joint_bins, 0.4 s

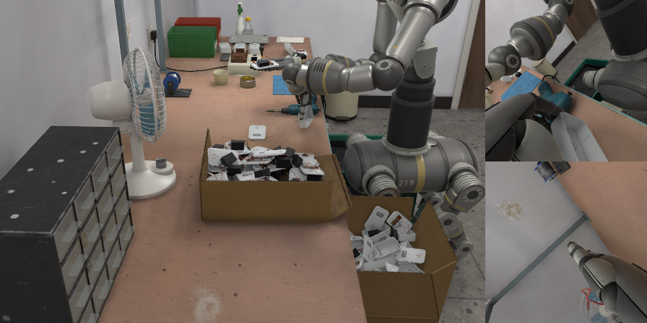R joints 10 -7 -15 98 -20 13 -171, 602 -31 983, 52 20 83, 82 18 -55, 25, tips 47 87 62, 22 121 81, 3 129 85, -15 122 82, -33 103 72. L joints 52 45 -57 91 96 -80 -81, 482 161 807, -7 -1 -100, 41 91 -3, 81, tips 12 13 102, 18 -90 104, 4 -88 105, -10 -84 103, -23 -83 88. Torso joints 236. Camera 791 1845 1533, -4 -88 -48, -100 5 -1

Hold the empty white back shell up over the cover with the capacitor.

128 128 128 127 128 128 128 78 128 128 128 128 128 128 128 128 128 128 128 128 128 128 128 104 151 139 155 130 172 86 238 128 128 128 128 128 128 128 128 128 128 128 128 128 128 128 128
